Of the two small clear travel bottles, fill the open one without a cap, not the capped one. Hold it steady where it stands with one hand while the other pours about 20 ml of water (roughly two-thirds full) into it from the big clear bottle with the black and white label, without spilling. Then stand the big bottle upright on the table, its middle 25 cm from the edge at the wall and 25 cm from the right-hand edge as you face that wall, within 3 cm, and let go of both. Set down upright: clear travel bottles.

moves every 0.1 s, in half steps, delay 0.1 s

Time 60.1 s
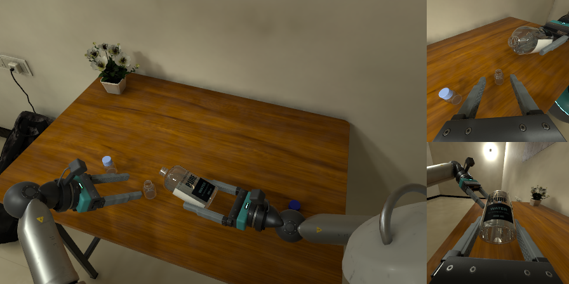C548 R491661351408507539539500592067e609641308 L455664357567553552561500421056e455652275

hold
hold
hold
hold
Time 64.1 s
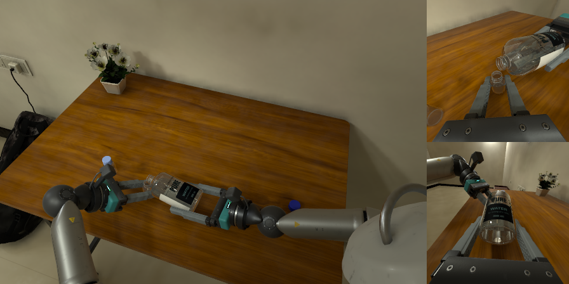C548 R482670353410522538539500592067e596635309 L465677365567553552561500421031e458658276

R500502500
hold
hold
R500500500
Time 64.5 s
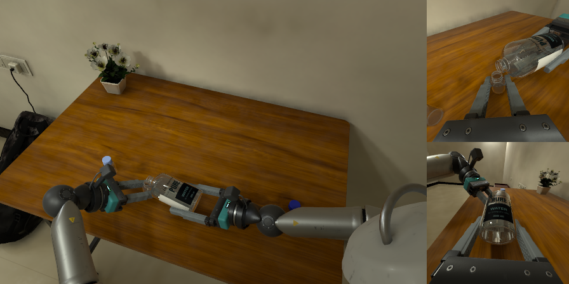C548 R482671353410523538539500592067e596634309 L465677365567553552561500421031e458658276

hold
hold
hold
hold
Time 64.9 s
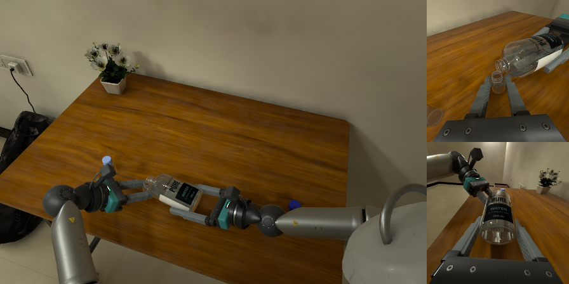C548 R482671353410523538539500592067e596634309 L465677365567553552561500421031e458658276

hold
hold
hold
hold
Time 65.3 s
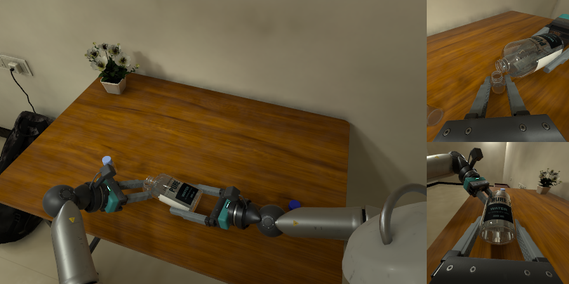C548 R482671353410523538539500592067e596634309 L465677365567553552561500421031e458658276

R500500500501500497500
R503500501500500496500
R503498501497500495500
R500496500496500493500
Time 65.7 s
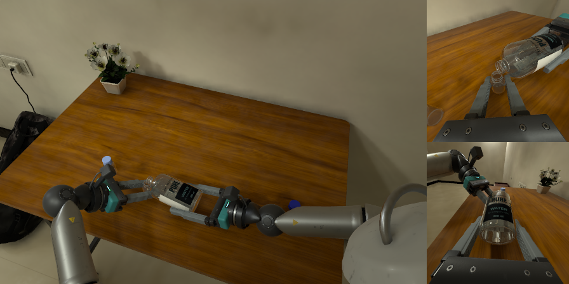C548 R482671353411525538539500592067e595631309 L465677365567553552561500421031e458658276

R500494500498500492500
R500494500499500494500
R503496501497500495500e496482500
R500496500497500495500e500492500
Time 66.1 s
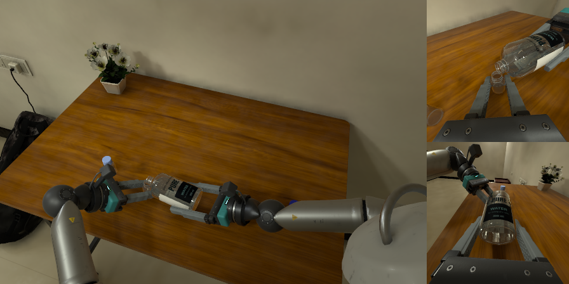C548 R482671353412531537539500592067e593625309 L465677365567553552561500421031e458658276

hold
R500498500
hold
hold
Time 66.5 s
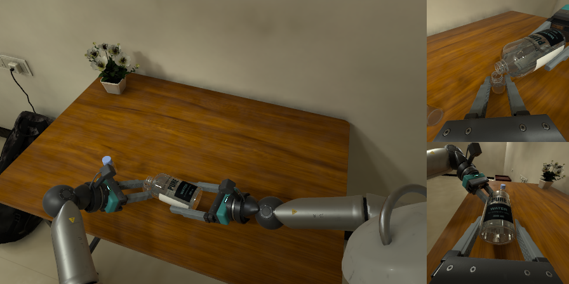C548 R482670353413533537539500592067e593624309 L465677365567553552561500421031e458659276

hold
hold
hold
hold
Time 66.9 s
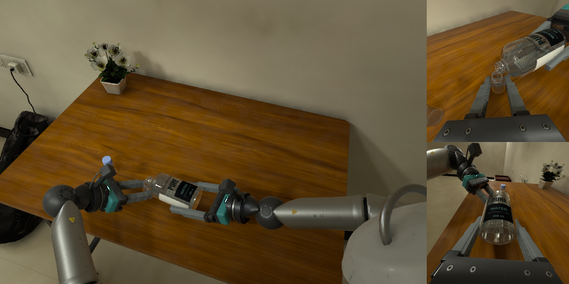C548 R482670353413533537539500592067e593624309 L465677365567553552561500421031e458659276

hold
hold
R500498500499500498500
Re501496502
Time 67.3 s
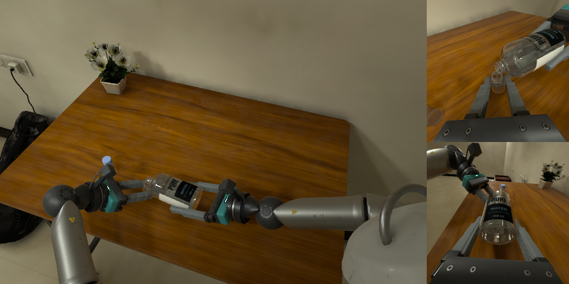C548 R482670353413533537539500592067e593624309 L465677365567553552561500421031e458659276

hold
R500498500
R500496500502500499500
hold
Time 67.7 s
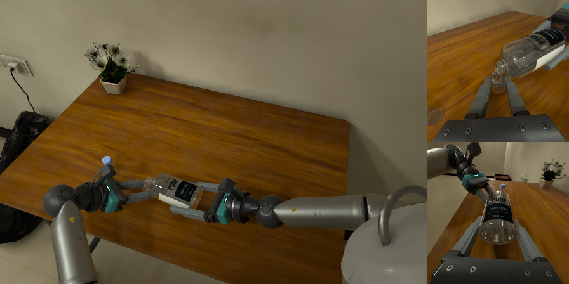C548 R482670353413534536539500592067e593623309 L465677365567553552561500421031e458659276

R500498500500500500500
hold
hold
R500500500
